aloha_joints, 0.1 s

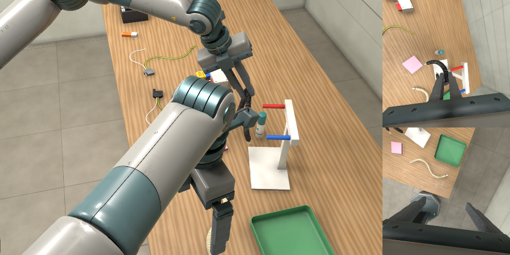R joints -21 138 40 101 -45 89 -144, 503 -331 361, 0 0 -100, 0 -100 0, 128. L joints 121 11 -123 67 -61 55 -68, 813 22 250, 42 -21 -89, 80 -39 47, 14. Torso joints 567. Camera 316 -699 1009, 29 63 -72, 91 -42 0
[2.120, 0.189, -2.138, 1.171, -1.071, 0.964, -1.185, 0.11, -0.369, 2.407, 0.692, 1.762, -0.792, 1.556, -2.508, 1.00, 0.567]

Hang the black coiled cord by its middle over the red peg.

[2.042, 0.100, -2.105, 0.952, -1.048, 1.020, -1.290, 0.07, -0.369, 2.407, 0.692, 1.761, -0.792, 1.556, -2.509, 1.00, 0.567]
